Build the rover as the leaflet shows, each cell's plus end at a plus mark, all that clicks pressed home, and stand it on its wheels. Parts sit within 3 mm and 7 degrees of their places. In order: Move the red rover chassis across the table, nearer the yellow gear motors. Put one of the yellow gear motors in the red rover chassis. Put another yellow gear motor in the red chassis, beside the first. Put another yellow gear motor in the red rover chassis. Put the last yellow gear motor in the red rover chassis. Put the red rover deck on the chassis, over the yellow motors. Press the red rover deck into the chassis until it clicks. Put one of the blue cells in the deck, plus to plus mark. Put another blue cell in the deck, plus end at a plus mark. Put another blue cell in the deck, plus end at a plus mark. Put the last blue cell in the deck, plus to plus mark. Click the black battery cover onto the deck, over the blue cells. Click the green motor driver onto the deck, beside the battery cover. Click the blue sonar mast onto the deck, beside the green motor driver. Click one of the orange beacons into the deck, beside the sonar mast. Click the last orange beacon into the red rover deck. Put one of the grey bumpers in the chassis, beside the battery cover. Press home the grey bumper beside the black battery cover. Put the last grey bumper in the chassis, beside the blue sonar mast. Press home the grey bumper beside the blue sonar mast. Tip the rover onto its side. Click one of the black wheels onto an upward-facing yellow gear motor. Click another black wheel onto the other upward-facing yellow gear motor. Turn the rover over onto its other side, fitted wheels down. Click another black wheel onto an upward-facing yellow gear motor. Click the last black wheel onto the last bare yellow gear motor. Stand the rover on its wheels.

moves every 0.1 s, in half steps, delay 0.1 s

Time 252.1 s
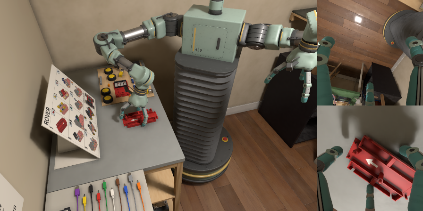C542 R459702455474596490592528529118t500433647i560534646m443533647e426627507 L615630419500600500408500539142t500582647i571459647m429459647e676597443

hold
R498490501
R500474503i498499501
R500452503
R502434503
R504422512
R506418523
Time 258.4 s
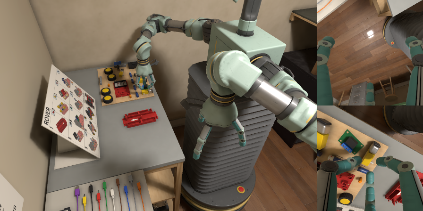C542 R472693506500600500520500402031t500473646i519511645m481511645e489630575 L531630358500600500472500596142t500582647i571459647m429459647e589597326

R502536499
R502546499
R503544500500502500500
R501530502
hold
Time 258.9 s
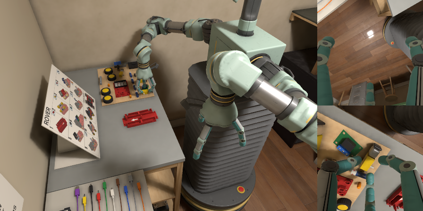C542 R472699506500600500520500402039t500472646i524514647m476514646e489634574 L531630358500600500472500596142t500582647i571459647m429459647e589597326

hold
Rt500503500i496498500m503498500
Rt500510500m509495500
Ri495497500m506497500
Rt500504500i495497500m505498500
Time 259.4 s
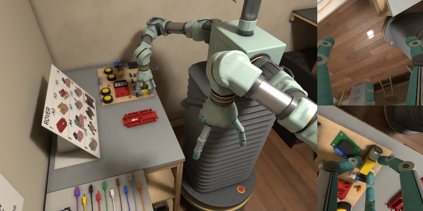C542 R472701506500600500519500402033t500476646i521512647m479512647e489635574 L531630358500600500472500596142t500582647i571459647m429459647e589597326

Rt500498500i495497500m499500500
Rt500503499i498498499m503498499
Rt500508497i496497497m507495496
Rt500511496i493495496m511493495
Rt500511496i492494496m510492495
